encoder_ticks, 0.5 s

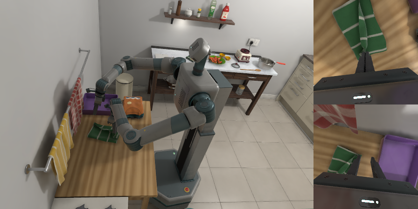R joints 71 38 -81 96 62 -82 -116, 686 -226 117, 24 -3 -97, -11 -99 0, 40. L joints 67 7 -88 91 65 -93 46, 549 -55 62, 3 6 -100, -61 -79 -6, 2. Torso joints 786. Base. Camera 639 980 1238, -26 -72 -65, -96 23 13
2852,2486,1127,3142,2751,1113,730,40,2815,2132,1048,3082,2792,995,2568,2,786,0,0,2048

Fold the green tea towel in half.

2852,2486,1127,3142,2750,1113,730,40,2786,2095,1036,3083,2752,967,2711,0,786,0,0,2048
